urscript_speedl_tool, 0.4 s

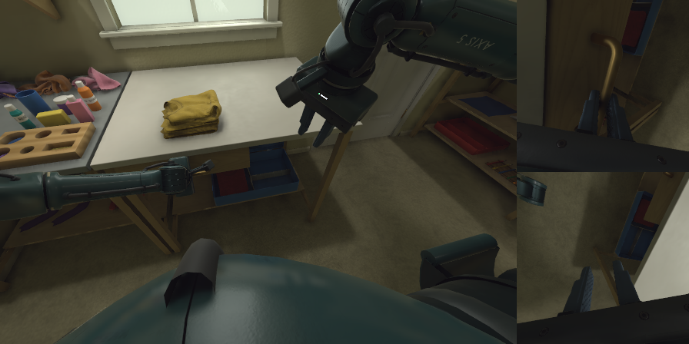R 102 236 306, -6 97 26, -69 -22 69, 28. L -237 510 439, -16 71 68, 16 70 -70, 12. Base. Head -14 49. Camera 1227, 0 75 66, 100 0 0

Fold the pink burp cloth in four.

speedl(in_tool([0.000, 0.000, 0.000, 0.00, 0.00, 0.00]), a=5) # right
rq_move(191) # right
speedl(in_tool([-0.002, 0.022, -0.009, -0.04, -0.01, -0.02]), a=5) # left
rq_move(255) # left
set_base([0.001, 0.000, -0.001])
set_head([0.00, 0.00])
